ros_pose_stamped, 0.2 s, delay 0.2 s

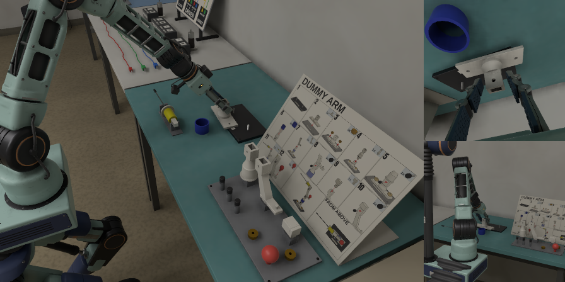R 645 177 70, 63 -5 -77, 9 100 0, 52. Base. Camera 203 -707 716, 32 70 -64, 91 -41 0
pose: {position: {x: 0.6445, y: 0.1772, z: 0.0703}, orientation: {x: 0.041, y: 0.940, z: -0.013, w: 0.337}}
gripper: {position: 0.0520}
base: {forward: 0.0000, left: 0.0000, turn_left: 0.000}

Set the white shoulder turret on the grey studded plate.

pose: {position: {x: 0.6445, y: 0.1773, z: 0.0706}, orientation: {x: 0.041, y: 0.940, z: -0.013, w: 0.338}}
gripper: {position: 0.0218}
base: {forward: 0.0001, left: 0.0001, turn_left: 0.000}
